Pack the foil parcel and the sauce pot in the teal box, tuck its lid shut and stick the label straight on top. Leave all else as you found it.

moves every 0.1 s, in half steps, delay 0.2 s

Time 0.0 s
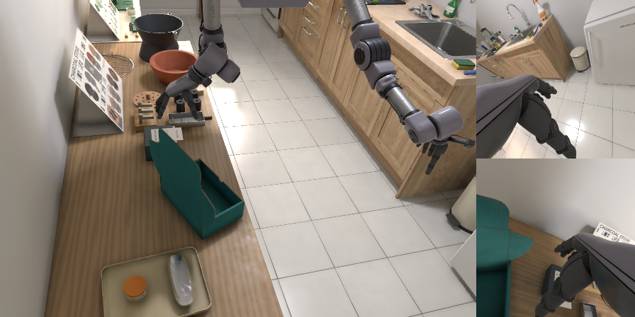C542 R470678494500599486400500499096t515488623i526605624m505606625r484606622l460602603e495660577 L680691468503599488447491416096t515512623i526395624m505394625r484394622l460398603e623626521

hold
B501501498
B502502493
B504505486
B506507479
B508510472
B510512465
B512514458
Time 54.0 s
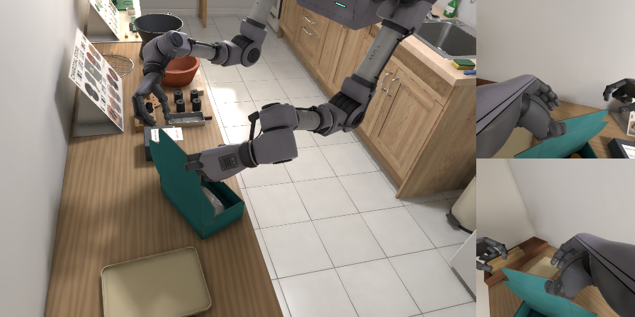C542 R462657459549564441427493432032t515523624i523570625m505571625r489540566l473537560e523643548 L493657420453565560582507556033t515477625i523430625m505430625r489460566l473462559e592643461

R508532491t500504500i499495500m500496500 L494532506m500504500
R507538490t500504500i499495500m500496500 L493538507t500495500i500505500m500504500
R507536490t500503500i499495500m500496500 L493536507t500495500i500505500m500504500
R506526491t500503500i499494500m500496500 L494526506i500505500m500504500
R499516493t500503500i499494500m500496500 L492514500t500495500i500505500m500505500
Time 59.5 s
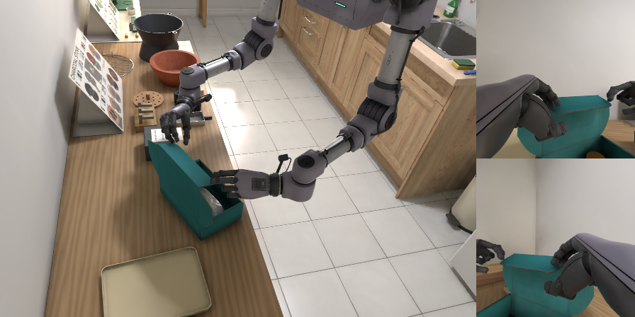C542 R474684473521553418437444447034t515523624i523570626m505573624r489540566l473538559e537648574 L510684428425553539565556551034t515477624i523429625m505426625r489460566l473463559e621648469

R453488527514512469500 L519488449528488480500m500503500
R442498522515512467500 L511500441528488480500
R434506513514512466500 L502506432528490480500
R429512512514510466500 L497510429531490480500
R431514505514510469500 L491516429530490479500
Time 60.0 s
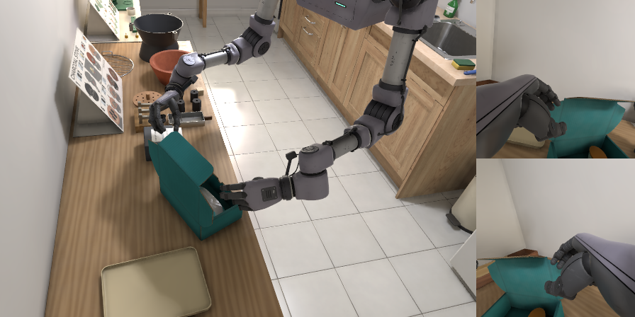C542 R461682480530556422418473449033t515523624i523571626m505571625r489540566l473538559e532647576 L514681414431556546568528568032t515477624i523429625m505430625r489460566l473463559e622647463

R436516499515510470500 L484518439528490480500
R450518490513510473500 L481516453523490483500
R466514486508508480500 L480514469517492486500
R484510490504504490500 L487510487
hold
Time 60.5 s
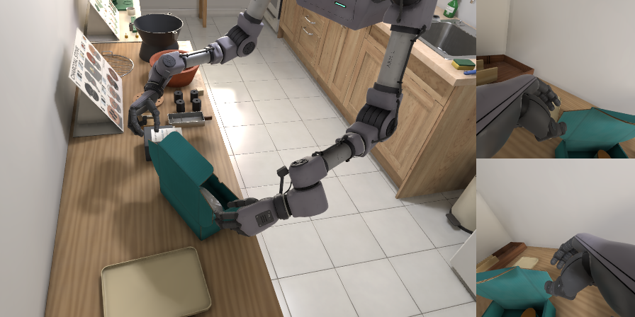C542 R447685480538554425411500454033t515523624i523571626m505571625r489540566l473538559e519644568 L511685400435555553564500577032t515477624i523429625m505430625r489460566l473463559e612644453

L500502500500500500500
hold
hold
R504508487491502494500t500502500i500497500m500498500 L486508506506502508500t500499500i500501500m500501500
R508516474482502487500t500505500i499493500m500495500 L473518510514502517500t500496500i500504500m500505500
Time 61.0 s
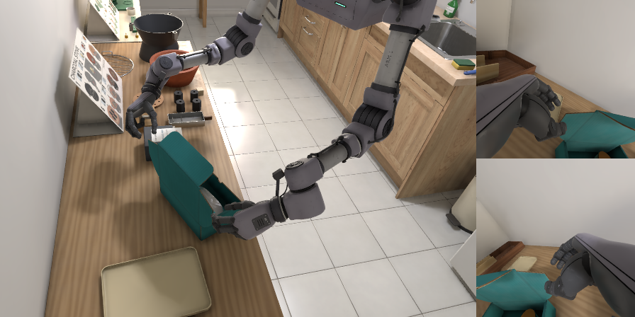C542 R446686479538555426411501455033t515523624i523571626m505571625r489540566l473538559e519644567 L510686400436555554563498577032t515477624i523429625m505430625r489460566l473463559e610644452

R514524469474502486500m500495500 L469524517519500521500
R517526474476502487500t500505500i499493499m500495500 L476524521519498521500t500496500i500504500m500505500
R515522484479504490500t500504500i499493499m500495500 L487522518516498518500t500496500i500504500m500505500
R510512490483506492500t500504500m500495500 L493514510513496515500t500496500i500504500m500505500
R504506496487506493500t500504500i500496500m500495500 L496506504509492511500t500496500i500504500m500505500
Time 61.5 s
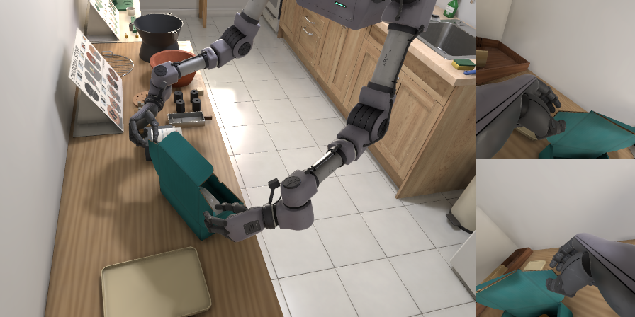C542 R450691472542535416410502456018t515529624i522561625m505564625r489540566l473538559e516643563 L504691405428535560564498577021t515472624i522435625m505436625r489460566l473463559e605642449

R501504499493508496500t500504500i500496500m500495500 L500504503504490504500t500496500i500505500m500505500
R500502500500510497500t500505500i500496500m500495500 L499502501503492500500t500496500i500505500m500505500
R501500499503510497500t500505500i500496500m500495500 L499500499501492499500t500496500i500505500m500505500
R500500497501510499500t500505500i500496500m500495500 L499500499501490499500t500496500i500505500m500505500
R499500499501510499500t500505500i500496500m500495500 L500500503503488497500t500496500i500505500m500505500
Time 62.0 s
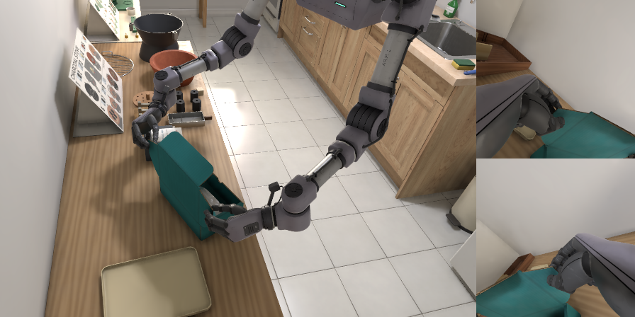C542 R450691471536529411407504463004t515536624i521554625m505556625r489540566l473538559e518644563 L503691405423529556558497581007t515466624i521442625m505444625r489460566l473463559e605643450

R501500499501514499500t501507498i500497499m500496498 L500500503503484497500t500496500i500505500m500501500
R506500500501522499500t503523490i499490495m500490493r500500498l500500498 L499500504500480497500t500494498i500503499m500504498
R511502500503526500500t505536480i499484491m500483489r500500497 L501500510499474499500t502479491i499509495m500512493r500499498l500500498
R513500501503528500500t506538478i499481490m500481488l500500497 L504502513499472499500t505467482i499516491m500519488r500500497
R514500503501526501500i498480490m500480488r500500497 L507502516499474499500t506464479i499518490m500521486r500500497l500500497
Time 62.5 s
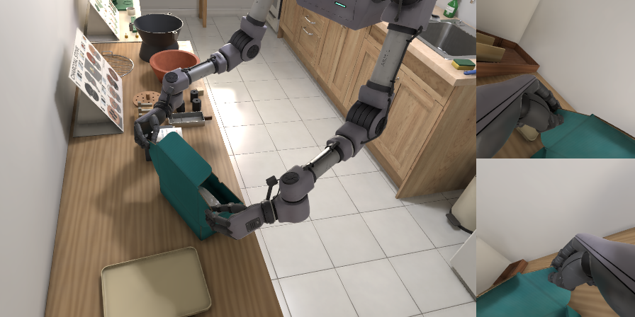C542 R451691471523530407403505478000t514540624i521552625m505554625r489540564l473538558e527646563 L502691405415530544545495589000t515461624i521447625m505446626r489460566l473463559e608646459

R516500504500522500500r500500497l500500498 L507500516500478500500t506466480m500522486r500500497
R516500504500516500500t507535480m500479487l500500498 L507500516500484500500t506467481r500500497l500500498
R518500504500512500500i498479489r500500497l500500498 L507500516500488500500r500500497l500500498
R521500504500508500500 L510500518500490500500r500500497l500500498
R524500504500506500500r500501497l500501498 L511500523
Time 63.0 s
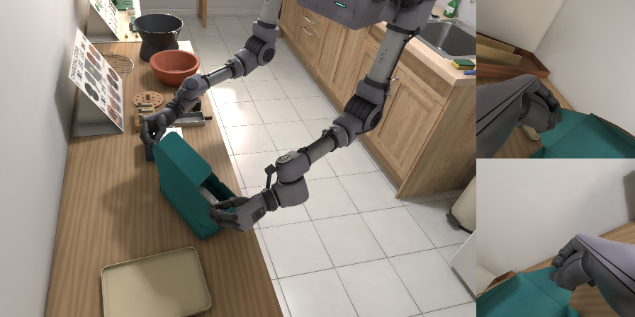C542 R453691473506531405400504495000t514542623i521552625m505554625r489540560l473538554e539648562 L504691408409531528529496596000t514459623i521447624m505446626r489460560l473463555e610648472

R527500501500506500500 L507500527500496500500r500499497l500499498
R528498497 L503498528501496501500
R530498496499502499500r500501499l500501498 L502498530
R528500494 L499500530t507467481i498519491r500499499l500499498
R527500490m500482489r500501499l500501499 L496500527500500500500
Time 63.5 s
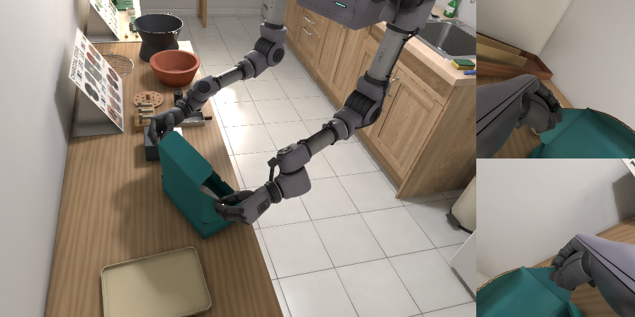C542 R459691474502532405400504499000t514541623i521552625m505553624r488541557l473539552e546649562 L507691412408531524524496597000t515459623i521447624m505448625r488459557l473462553e612649478

R523500489 L495500525t506465480m500519488r500498499l500499499
R515500490t506537479m500484491l500501500
hold
L494500506i499517492m500518489l500499500
hold
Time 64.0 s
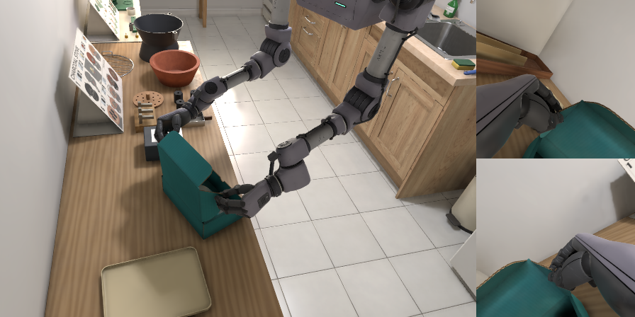C542 R463690474501531405400504501000t515539624i521552625m505551624r488543556l472540551e552649561 L508691417408531523523497597000t516461624i521448624m505449624r488457555l472460551e612649484

R506502491t504530486i499484493m500488494 L493500507t504472486i499513494m500514492
R510502487t501511496i500495498m500496498 L490500513503504500500t501490496i500505498m500505497
R514502486499494499500t500500499i500501500m500501500 L489500517504506501500t500501500i500500499m500499500l500501500
R514502486t500500499 L490502516i500499500
R510502490t499501500i500501500 L494502511503504500500i500499500
R511504497501498499500t500501500m500501500 L499504510503502497500t500498499i500499500m500499500
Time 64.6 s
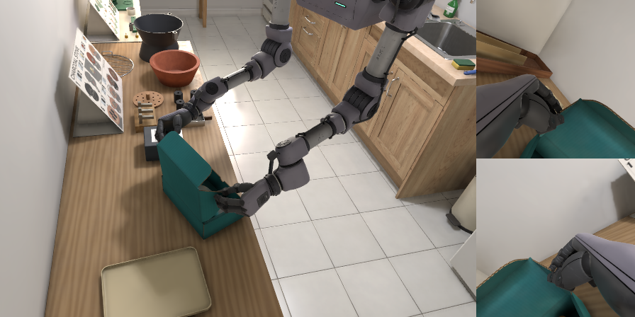C542 R465690472501531405400504500002t516536625i521554625m505552624r488543556l472540551e553648560 L507690419408531524524496597002t516465624i521447624m505448624r488457555l472460551e612649485

R516506501503498497500t500500499i500502499m500503500 L504504513503502497500t500500499i500497500m500497500
R521506501504494496500t499496499i501507500m500508500r500499503l500499502 L506504520501506496500t499504499i501492501m500491500r500501503l500501502
R527502498506490497500t499492499i501511500m500513501r500498506l501498505 L506502525501510496500t499508500i501487501m500487501r500503506l500501504
R527500496508486500500i501511500m500510501r500498506l501498506 L502500527500516492500t499507501i501488501m500490501r500503506l500501505
R528500491511480500500t500496500i501507500m500504501r500499506l500499505 L499498527497520489500t500503501i501491501m500496501r500502506l500501505
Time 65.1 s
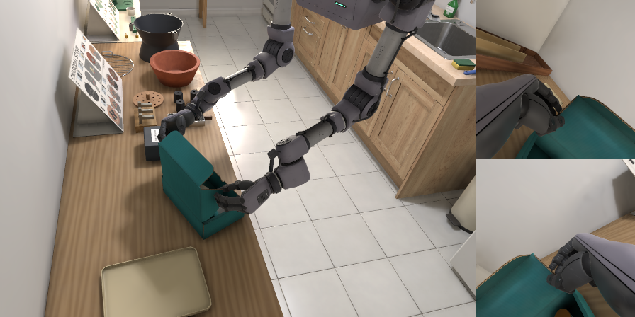C542 R468691472504532405400506498008t515534624i521558625m505557624r488542556l472540551e555648561 L508691421409532526525494597008t516466624i521442624m505443624r488457556l472461552e613648487

R523498486516474501500t500499501l500499503 L490496524496526484500i500496500r500500505l500501504
R514496483520470503500r500500503l500499502 L486496520493530482500t500499500i500499500m500501500
R508494480521466504500t500501500i500496499 L482494513491534480500i500502500r500500502
R506494480521464504500i500495500l500500501 L480494509490536479500i500504500l500500501
R503496480520464506500i499495500 L479496507490536482500i500505500
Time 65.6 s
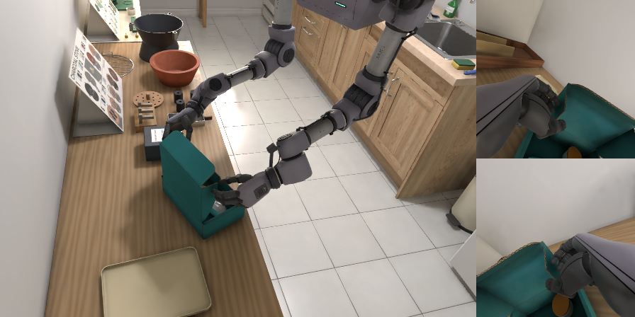C542 R474691470520543412402506481027t515527625i523572625m505566625r489540565l473537558e555648560 L507691428419542541542493591026t515472625i523427625m505434625r489460565l473463559e612648487

R500496480517466506500i500496500 L480498506491534486500i500504500
R500498486510478504500i500497500 L489498503494522492500i500503500
Li500502500
R501502501
hold
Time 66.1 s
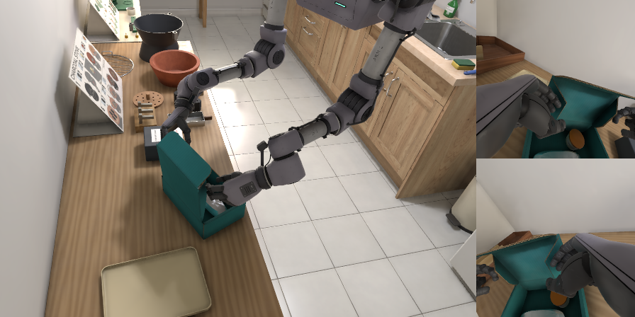C542 R475690466540557428411507455021t515529624i522564625m505566625r489540566l473537559e545648556 L504690430440557557564492576023t515472625i522434625m505434625r489460566l473463560e606648479

Ri500501501
Ri500502501
L499500501i500499500
hold
Ri500503500 L499502501
Li500498500
hold
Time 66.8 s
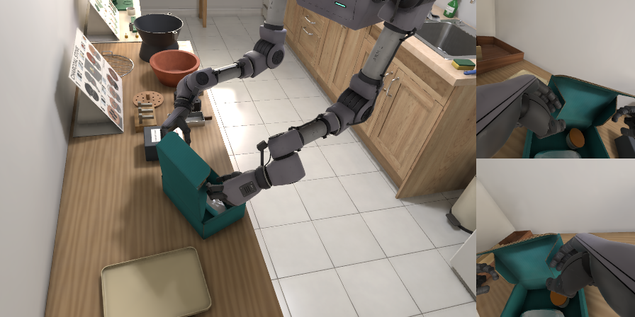C542 R476691466540557428411507455021t515529624i522564625m505566625r489540566l473537559e545648556 L504690430440557557564492576022t515472625i522435625m505434625r489460566l473463560e606648479

Ri500503501
Rt500498500i500504501m500501500 L500500500500502500500t500501500i500497501m500499500
R493500513500490506500t500495500i501508501m500505500 L511498489493510501500t500505500i501494501m500496500
R483498534500478514500t500492500i501512500m500508500 L531498472484522504500t500508500i501489500m500492500
R468498550503470517500t500492500i501513500m500508500 L542498454482530502500t500509500i501487500m500492500
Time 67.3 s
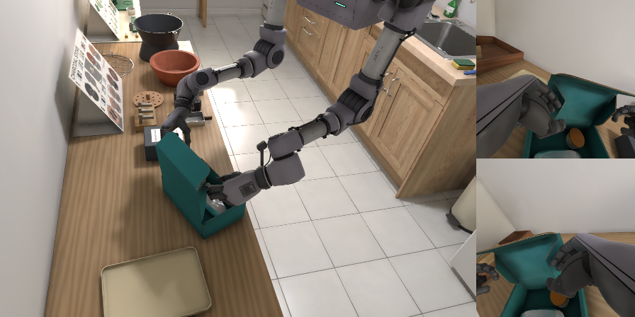C542 R476691467541557428411507455024t515527624i522567626m505566625r489540566l473537559e544648557 L504691431441557557565493575024t515472625i522433625m505434625r489460566l473463560e606648477

R454496553507466513500i501510499 L545498440484534496500i501489500
R442496541509466508500 L529496433489534494500t500503500
R438496529509466506500i500499500 L514496432491534494500i500502500m500499500
R441500506507466504500i500495500 L491500441494534494500i499506500
R443500483503466503500i499495500 L470500451497534497500
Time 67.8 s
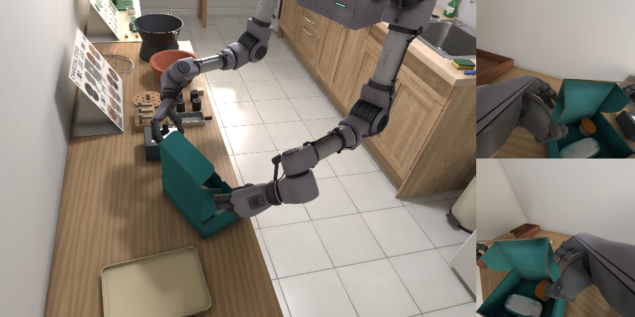C542 R467691478550565442425500434044t515519624i524581625m505575625r489540566l473537559e528647565 L513690419456565562582501557045t515482625i524418625m505425625r489460566l473463560e611646460

R455498464500472500500 L455498466500530500500
R469500458500476500500i500498500 L450498479500524500500
R486500466500484500500 L463500492499514499500
R496500484 L484500499499506499500
hold
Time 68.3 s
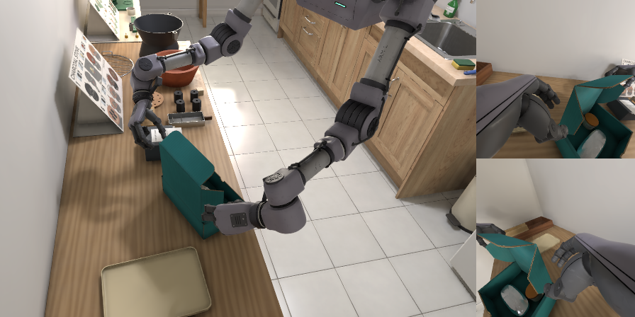C542 R454691473563566460447500416042t515518624i523576625m505575625r489540566l473537559e503635550 L505690408476566571595501532042t515482625i523424625m505425625r489460566l473463560e589632438

hold
R504498493 L493500507
R511498483 L487500516
R520498474 L480498526
R525498469501502501500 L475496531500498500500
